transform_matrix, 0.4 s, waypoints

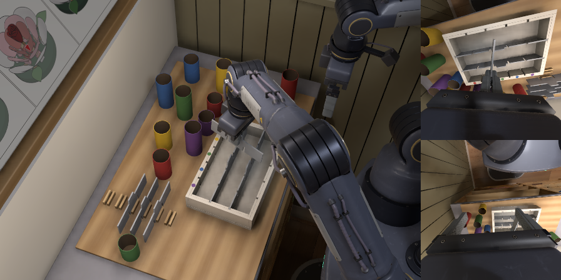R 259 -213 261, 0 0 -100, 1 100 0, 110. L 446 -119 124, 8 -2 -100, 31 95 0, 2. Base. Camera 235 605 1183, 21 -54 -82, -94 -34 -1
right matrix: -1.000 0.008 0.005 0.259 0.008 1.000 0.003 -0.213 -0.005 0.003 -1.000 0.261; gripper: 0.110
left matrix: -0.947 0.313 0.076 0.446 0.312 0.950 -0.021 -0.119 -0.079 0.004 -0.997 0.124; gripper: 0.002
base: 0.000 0.000 0.000

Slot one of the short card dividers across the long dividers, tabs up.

right matrix: -1.000 0.000 0.000 0.259 0.000 1.000 0.000 -0.213 0.000 0.000 -1.000 0.261
left matrix: -0.992 0.074 0.099 0.426 0.074 0.997 -0.006 -0.157 -0.099 0.002 -0.995 0.121; gripper: 0.000
base: 0.000 0.000 0.001
